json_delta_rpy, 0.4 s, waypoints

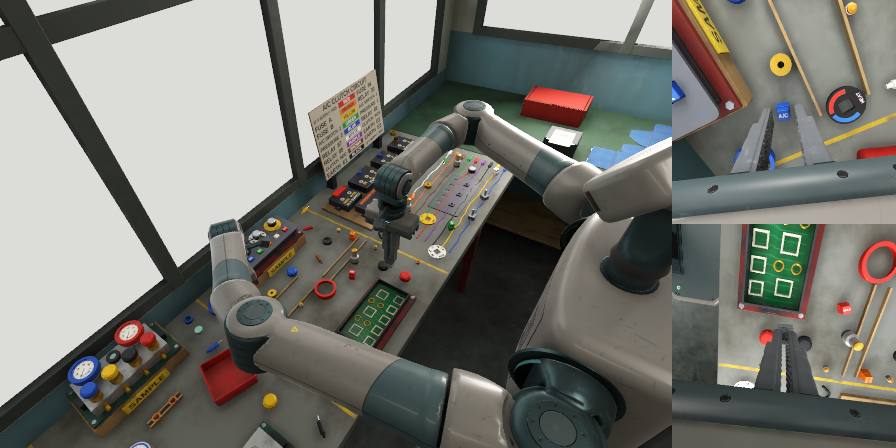R 495 -126 126, 0 0 -100, 100 2 0, 6. L 789 158 35, 1 0 -100, -95 31 0, 30. Camera 166 483 907, 47 -56 -69, -81 -59 -7

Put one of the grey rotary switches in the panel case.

{"right": {"position": {"x": -11.6, "y": 57.0, "z": -56.7}, "rotation": {"roll": 0.3, "pitch": -0.2, "yaw": -4.9}, "grip": 0.00}, "left": {"position": {"x": 0.0, "y": 0.6, "z": -0.1}, "rotation": {"roll": -0.3, "pitch": 0.0, "yaw": -0.3}}}
